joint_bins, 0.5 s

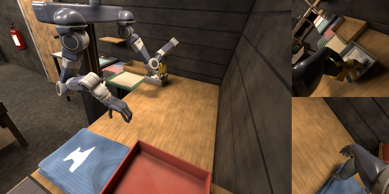R joints -30 -21 48 128 37 -82 -33, 332 -235 983, 0 0 -100, 90 43 0, 80, tips 15 -1 124, 21 94 125, 4 94 125, -13 95 122, -27 92 108. L joints 22 44 45 82 -68 -113 83, 253 565 1023, 7 -2 -100, 98 -20 7, 4, tips 9 -40 123, 22 -57 125, 4 -61 126, -13 -55 122, -28 -56 109. Torso joints 711. Base. Camera 674 -651 1469, -36 75 -55, 89 46 5

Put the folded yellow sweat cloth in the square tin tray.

128 128 128 128 128 128 128 213 128 128 128 128 128 128 128 128 128 128 128 128 128 128 128 135 154 160 108 100 139 147 0 128 127 128 128 129 128 128 129 128 128 129 128 129 129 128 128 128 128 128
